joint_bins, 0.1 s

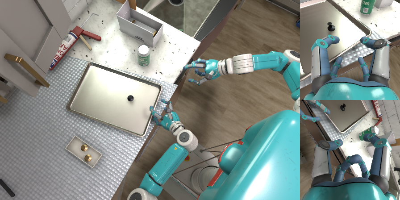R joints 20 53 -20 137 -136 68 -64, 441 -209 149, 67 44 -60, 54 -84 0, 50, tips 0 -32 123, 48 0 123, 0 31 124, 17 0 84. L joints 45 17 -71 109 -11 -81 -151, 459 -23 48, 84 -25 -48, 12 -77 62, 67, tips 0 41 123, 41 0 123, 0 -40 123, -41 0 123. Torso joints 528. Camera 314 233 1063, 19 -24 -95, -76 -65 1

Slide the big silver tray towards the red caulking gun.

128 128 128 128 128 128 128 102 128 128 128 128 128 128 128 128 128 128 128 128 129 129 129 126 130 131 128 139 128 128 128 128 128 128 128 128 128 128 128 128 128
